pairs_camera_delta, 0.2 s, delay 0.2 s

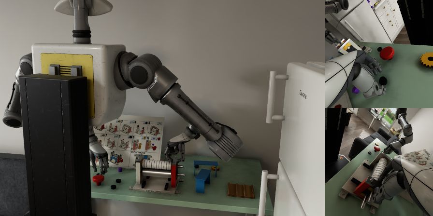R 61 256 1551, -3 97 24, -98 -8 20, 6, tips 17 35 122, 19 66 123, 7 48 68, -11 46 60. L -327 323 1667, 1 98 20, -76 -12 64, 39, tips 14 -23 134, 25 -79 135, 7 -79 135, -11 -44 72. Base. Camera 707, 1 -98 -21

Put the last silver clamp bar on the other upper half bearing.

R: position x=+0 y=+0 z=+0 grip=-6 thumb thumb_x=+1 thumb_y=+10 thumb_z=-4 index index_x=+1 index_y=-10 index_z=-4 middle middle_x=+0 middle_y=+0 middle_z=+0 ring ring_x=+0 ring_y=+0 ring_z=+0 | L: position x=+0 y=+4 z=+2 grip=+1 thumb thumb_x=+0 thumb_y=+1 thumb_z=+0 index index_x=+0 index_y=+0 index_z=+0 middle middle_x=+0 middle_y=+1 middle_z=+0 ring ring_x=+0 ring_y=+0 ring_z=+1 | base forward=+0 left=+0 turn_left=+0.0
